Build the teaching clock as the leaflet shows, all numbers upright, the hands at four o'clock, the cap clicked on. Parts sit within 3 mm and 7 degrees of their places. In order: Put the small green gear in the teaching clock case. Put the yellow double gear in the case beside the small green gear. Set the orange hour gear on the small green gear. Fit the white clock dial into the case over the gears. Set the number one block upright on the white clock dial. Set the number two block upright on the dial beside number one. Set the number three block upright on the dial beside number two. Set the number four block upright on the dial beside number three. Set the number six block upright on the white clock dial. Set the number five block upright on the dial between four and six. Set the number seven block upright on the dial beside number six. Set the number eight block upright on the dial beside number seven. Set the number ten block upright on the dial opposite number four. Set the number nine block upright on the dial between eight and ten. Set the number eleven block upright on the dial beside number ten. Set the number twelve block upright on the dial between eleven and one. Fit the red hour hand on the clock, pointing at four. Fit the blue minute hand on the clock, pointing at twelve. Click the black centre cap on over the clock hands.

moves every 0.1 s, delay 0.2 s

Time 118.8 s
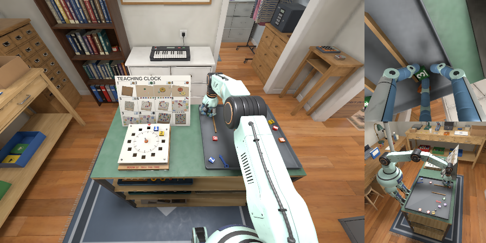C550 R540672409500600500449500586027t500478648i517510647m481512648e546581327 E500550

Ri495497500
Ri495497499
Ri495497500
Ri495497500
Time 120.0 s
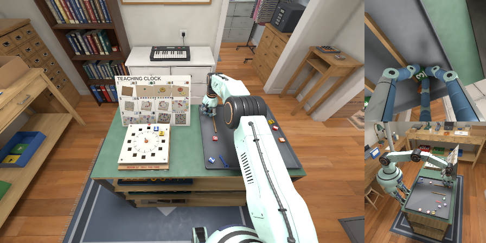C550 R540672409500600500449500586018t500479646i507504645m482511646e546581327 E500550

R500483499
R498468497500498500500
R493457494500495500500
R478463481501486500500
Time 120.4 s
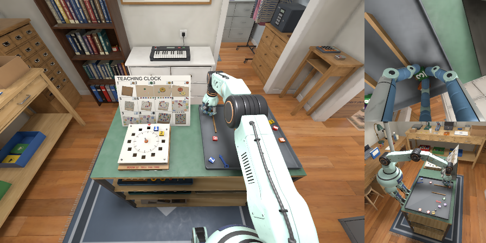C550 R540669409500600500449500586018t500479646i507504646m482511646e546579326 E500550

R464477468501476499500
R456489461501471499500
R453496459501470500500
R454500459501470500500
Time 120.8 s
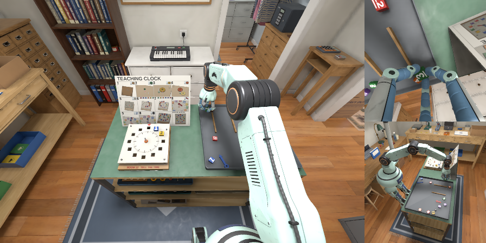C550 R534655403500600501437499577018t500479646i507504645m482511646e542561319 E500550

R453500459501469499500
R454499459501469499500
R455500460500470499500
R454500459500469499500
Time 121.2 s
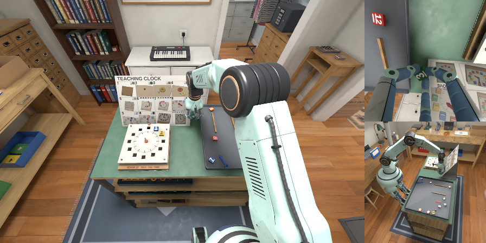C550 R511653383500600504406498535018t500479646i507504645m482511646e533546308 E500550

R453500459501469499500i492496496m511491495
R455500460501470498500
R456501461501471498500
R462506467501475499500
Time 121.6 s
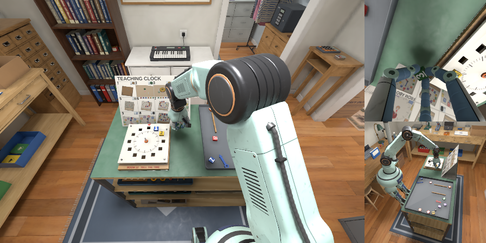C550 R494653367500600506400500494018t500479646i507504646m482511646e524538299 E500550

R472511476500482499500
R485514487500490500500
R495513496
hold
